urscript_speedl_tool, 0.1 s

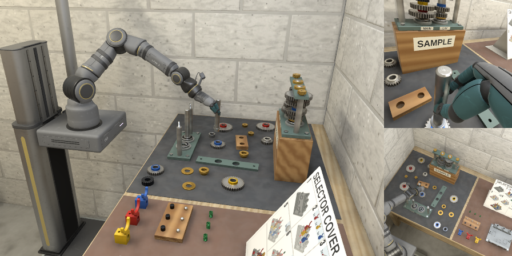R 106 501 1270, 50 82 27, 47 1 -88, 7, tips 12 24 104, 13 50 106, 6 37 53. Base. Camera 1478, 0 41 91, 100 0 0

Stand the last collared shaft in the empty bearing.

speedl(in_tool([-0.157, -0.002, -0.107, -0.36, 0.01, 0.54]), a=5)
rq_move(255)
set_thumb([0.000, 0.000, 0.000])
set_index([0.000, 0.000, 0.000])
set_middle([0.000, 0.000, 0.000])
set_base([0.000, 0.000, 0.00])
